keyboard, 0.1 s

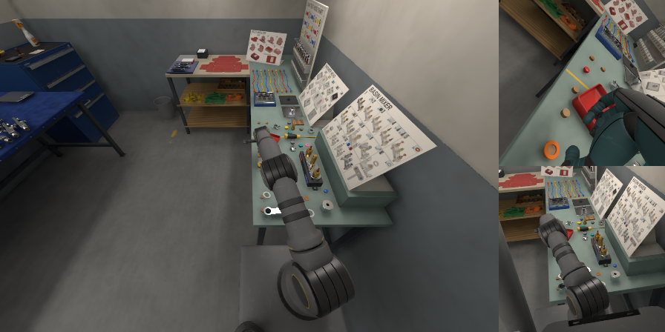R 60 654 678, 0 100 0, 17 0 99, 20, tips 14 17 91, 14 62 91, 5 37 62. Base. Head 0 50. Camera 1516, 0 77 64, 100 0 0

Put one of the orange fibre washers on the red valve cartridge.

> a1 f11 s1
